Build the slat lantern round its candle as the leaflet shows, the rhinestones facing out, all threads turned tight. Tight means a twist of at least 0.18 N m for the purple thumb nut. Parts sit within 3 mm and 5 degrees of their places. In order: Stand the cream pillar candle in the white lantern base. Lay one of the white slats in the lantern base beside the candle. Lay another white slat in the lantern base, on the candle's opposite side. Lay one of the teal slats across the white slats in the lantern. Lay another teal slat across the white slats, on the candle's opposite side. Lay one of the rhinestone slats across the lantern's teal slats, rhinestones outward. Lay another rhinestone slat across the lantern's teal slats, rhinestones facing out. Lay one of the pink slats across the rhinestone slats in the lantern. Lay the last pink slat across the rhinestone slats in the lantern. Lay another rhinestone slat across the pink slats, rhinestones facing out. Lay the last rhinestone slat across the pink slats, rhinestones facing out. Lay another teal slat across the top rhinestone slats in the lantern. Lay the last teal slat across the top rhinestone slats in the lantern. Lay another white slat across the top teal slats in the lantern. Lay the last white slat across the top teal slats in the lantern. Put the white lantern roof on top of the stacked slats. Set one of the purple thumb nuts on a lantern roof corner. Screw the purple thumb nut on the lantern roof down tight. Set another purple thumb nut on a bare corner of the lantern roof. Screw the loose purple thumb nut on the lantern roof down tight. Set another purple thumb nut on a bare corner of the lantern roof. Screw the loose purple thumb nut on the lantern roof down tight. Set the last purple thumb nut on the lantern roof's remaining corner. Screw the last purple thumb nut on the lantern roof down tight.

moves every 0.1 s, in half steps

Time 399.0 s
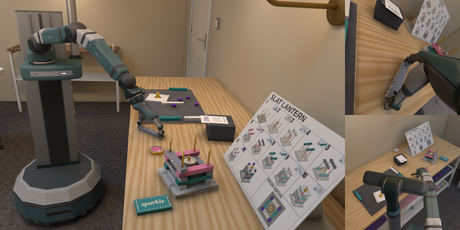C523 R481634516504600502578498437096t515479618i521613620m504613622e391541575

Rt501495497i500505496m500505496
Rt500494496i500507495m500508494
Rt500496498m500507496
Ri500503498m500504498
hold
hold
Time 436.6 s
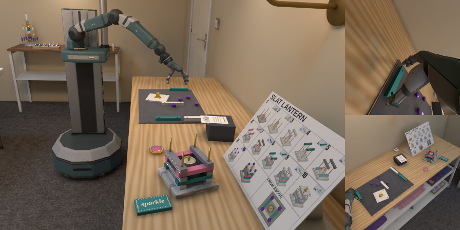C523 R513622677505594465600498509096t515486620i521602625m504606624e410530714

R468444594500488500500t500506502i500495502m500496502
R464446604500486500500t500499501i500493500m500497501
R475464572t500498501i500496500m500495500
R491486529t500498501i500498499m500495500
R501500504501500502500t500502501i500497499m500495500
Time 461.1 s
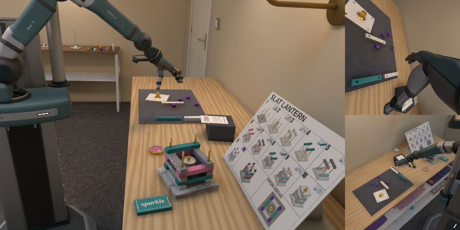C523 R500591551526594480566497575096t515474615i521619616m504620617e402494505

hold
R495488496498500501500t500501501i500498502m500497502
R487486495496498505500t500511507i500489508m500488508
R475520489493496510500t500512507i500488508
R467564484489496515500i500484507m500487505
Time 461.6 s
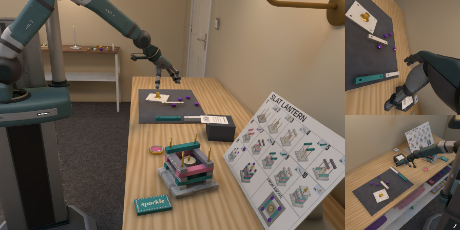C523 R497591549523595477565502576096t515482621i521612622m504611624e401493505

R463588482487494516500t500514504i500483504m500487502
R464588484489494515500t500514503m500488501
R466580487490496514500i500488500m500487500
R472570488492496513500t501504500i500489500m500488500
R481558491t501502500i500490500m500488500
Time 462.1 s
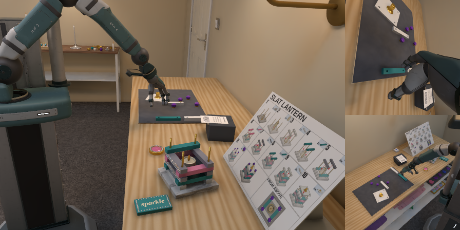C523 R488613545511594469560519578077t515498625i521589626m504591625e407499508

R489544495498498504500t500510500i500489500m500488500
R496524498t500511500i500489500m500488500
R500508500t500510500i500489500m500488500
R500500500500500500500t500510500i500495500m500495500
Rt500510500i500496500m500496500
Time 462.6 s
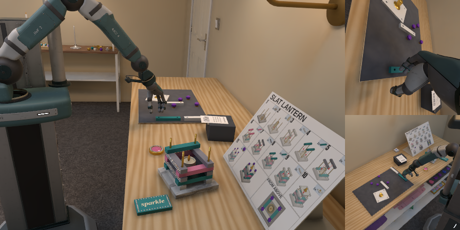C523 R487620544510594468559521578048t515510625i521574626m504574625e410502509

Rt500510500m500498500
Rt500500499i500497500
Rt500504499i500495499m500497499
Rt500502500i500499500m500499500
Rt500507499i500498499m500498499
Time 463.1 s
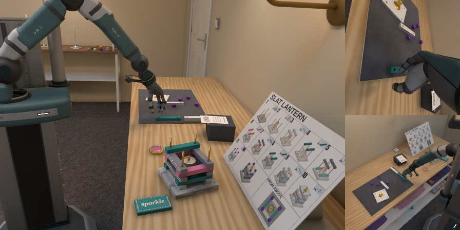C523 R487619544510594468559521578036t515520624i521570625m504571625e410502509

Rt500503500i500503500m500501500
hold
hold
R500514500
R500530500
R500532500
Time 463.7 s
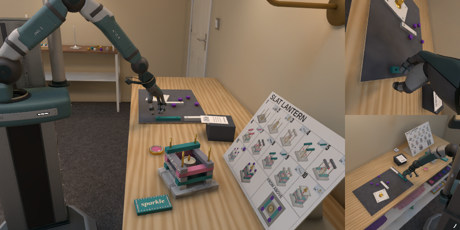C523 R487623544510594467559521578035t515522624i521572625m504572625e411503510

R500524500
R497514500
hold
hold
hold
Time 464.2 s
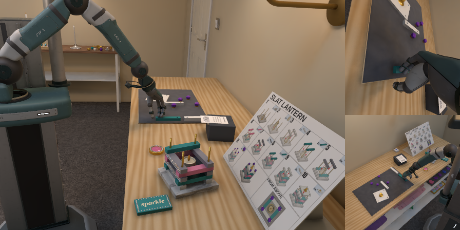C523 R486626544510594468559521578035t515522624i521572625m504572625e413505511

R492502499
R483502497
R478502496498498501500i501500500
R479502498
R487504499
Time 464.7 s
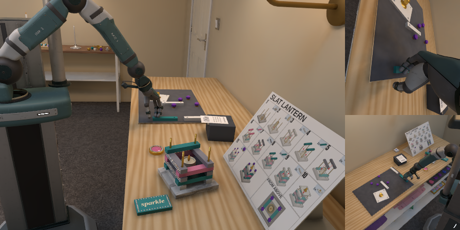C523 R482626544510594468559521578035t515522624i521572625m504572625e411503511

R494504499500500500500
Ri501500501
hold
R499500498
R499488498
R499472498
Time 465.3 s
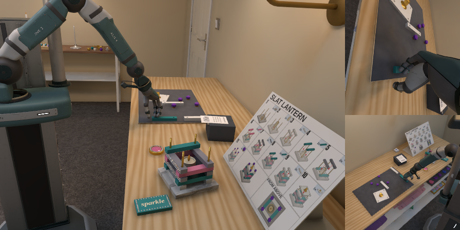C523 R482625544510594468559521578035t515522624i522572626m504572625e410503510

R500466500
R500472500i499500499
R500484500
R500494500
hold
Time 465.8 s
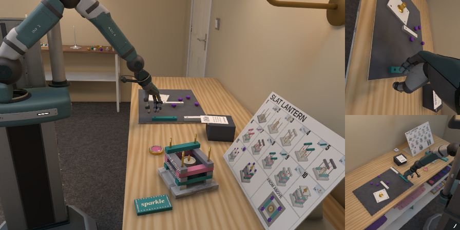C523 R482619544510594468559521578035t515522624i521572625m504572625e408500509

hold
R506476491500502500500t500493500i500507500m500507500
R517456478500504500500t500481500i500519500m500519500
R537460452500512500500t500471500i500529500m500525501
R557476425500518500500t500467496i500533495m500532497
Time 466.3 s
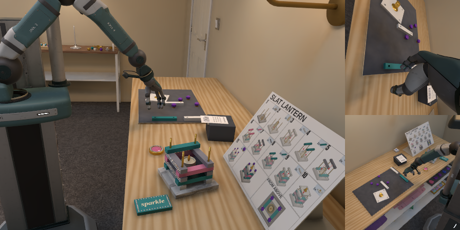C523 R486613539509594467562521576069t515505625i521590626m504589626e406497506

R569488404500522500500t500472492i500527491m500527493
R570494391500524500500t500482492i500518491
R567496384500524500500t498489494m500512494
R563496379500524500500t499495497
R557496376500524500500t500497498
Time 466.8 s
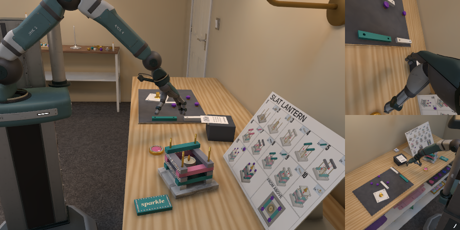C523 R504611511501594466577521560096t514475616i521619616m504619617e414501495

R549496376499524498500t501499499
R542496379499522498500
R535496387499520498500
R527498400499518498500
R520498417500514500500
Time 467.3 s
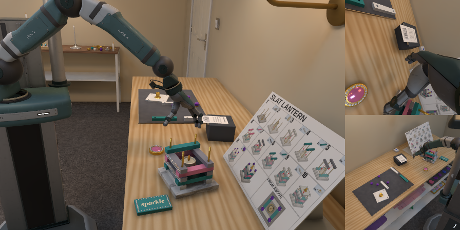C523 R514610481494594467588521544096t515474615i521619616m504620617e419506483

R511498450500508500500
R503498480
R499498496
hold
hold
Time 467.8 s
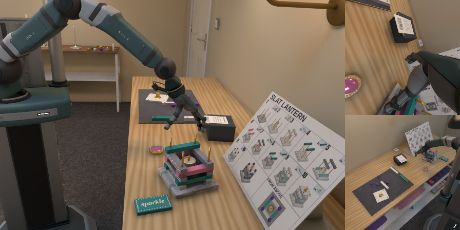C523 R516610474493594467589521540096t515474615i521619616m504620617e420507480

hold
B498500499
B493500498
B485500495
B477500490
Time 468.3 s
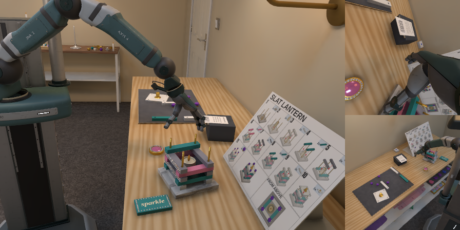C523 R515610478493594467589521541096t515474615i521619616m504620617e419507484

B470501483
B463501479
R499500498 B456502478
B450502477
B445503476
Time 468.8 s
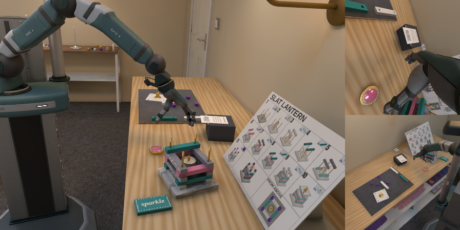C523 R505610489492594467591521536096t515474615i521619616m504620617e410507500

B440503477
B436503477
B432503478
B430503478
B429503479
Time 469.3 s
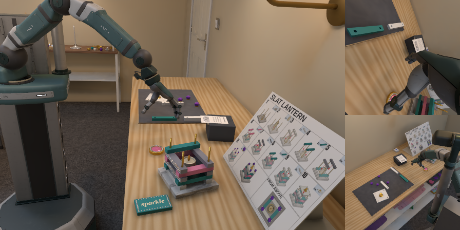C523 R491610509489594468594521528096t515474615i521619616m504620617e397507527

B428503480
B429503481
B430503482
R500500500 B432502482
B435502484
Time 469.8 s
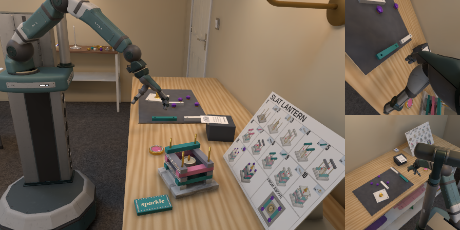C523 R478610533486594469596521521096t515474615i521619616m504620617e386507559

B439502484
B443502484
B448502486
B454501489
B461501491
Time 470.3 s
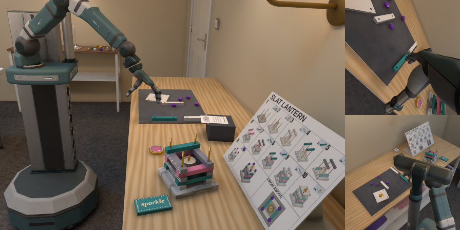C523 R469610553484594470597521515096t515474615i521619616m504620617e379507585

B468501492
B475501494
B483501498
B491501500
hold
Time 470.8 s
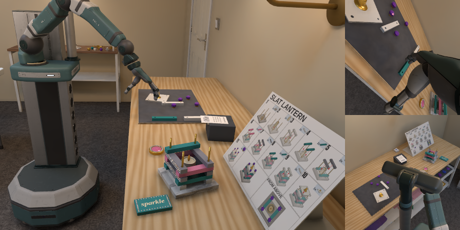C523 R466610562484594470597521513096t515474615i521619616m504620617e377507595

hold
hold
hold
hold
hold
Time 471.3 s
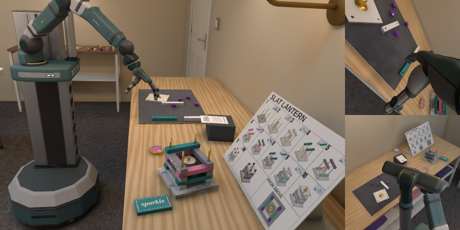C523 R466610562484594470597521513096t515474615i521619616m504620617e377507595

hold
hold
R508482497499500498500 B500500500
R521468492498500494500
R548488481496502488500
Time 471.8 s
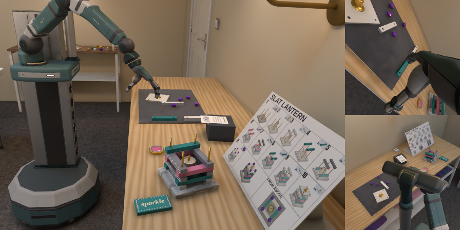C523 R468606561485594470597519512096t515474615i521619616m504620617e377506595

R572520471494502482500
R584542467493502480500
R583548468493502480500
R572546471493502480500
R560542474496502483500
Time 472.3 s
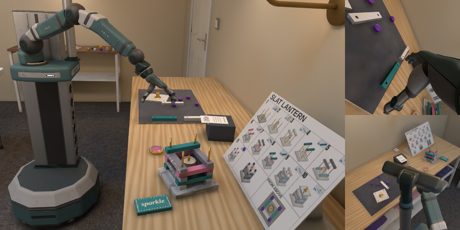C523 R489616553500594465599504510096t515474615i521619616m504620617e387523591

R542540483496500488500
R526538491497500492500
R510522497
R502508499
hold
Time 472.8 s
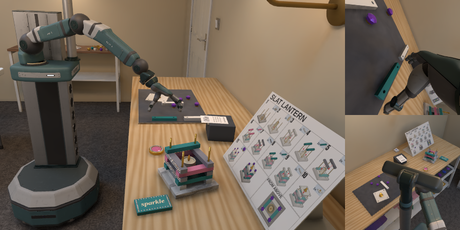C523 R496623550505593464600498510096t515474615i521619616m504620617e391532590

hold
R500522500499500498500
R500544500
R500546500
R500534500
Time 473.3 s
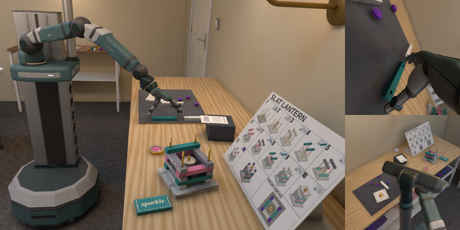C523 R496630550506593463599498510096t515474615i521619616m504620617e392536589

R498520501
hold
hold
hold
Rt500504503i500495504m500495504
Rt500505503i500495503
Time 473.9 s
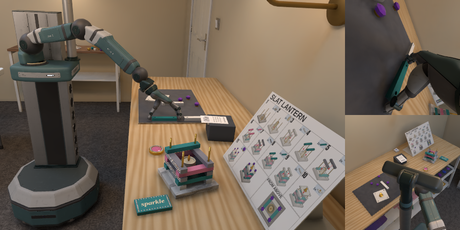C523 R496632550506593463599498510096t515476616i521617618m504618619e393538589

Ri500494504m500495504
Ri500494503m500494503
Rt500498499i501500500m500494503
R500500500t500497498i500500499m500494503
Rt500501500i500498501m500499500
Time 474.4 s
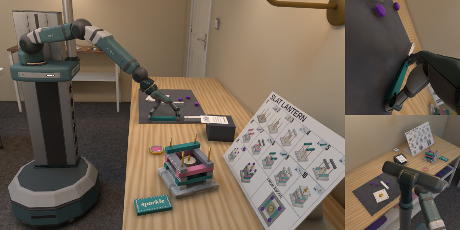C523 R496632550506593463599497510096t515476616i521614619m504610624e393538589

Rt500507503i500495502
Rt500511505i500493503m500499499
Rt500511504i500493503m500497500
Rm500496501
hold
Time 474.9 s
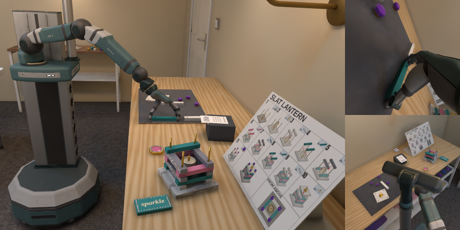C523 R496632550506593463599498510096t515481619i521613620m504612622e393538589

Rt500507502i500492503
Rm500495501
hold
R500496500
R500486500
R500478500
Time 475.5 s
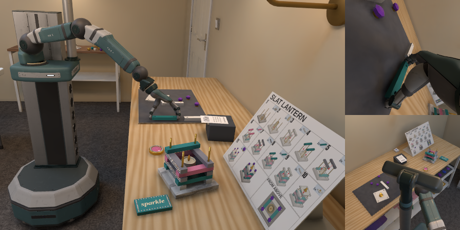C523 R496630550506593463599498510096t516481619i521613620m504612622e393537589

R500474500
R500482500
R500492500
hold
hold
R498480501i499490503
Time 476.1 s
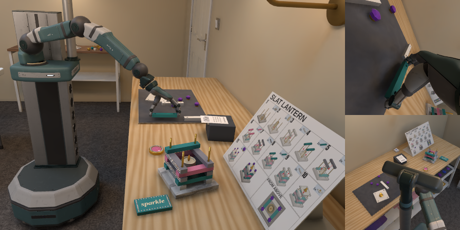C523 R496627550506593463599498510096t516481619i521613620m504612622e392535589

R496460505
R487446526500498500500
R477446551500494500500
R471446570500492500500
R468448579500490500500
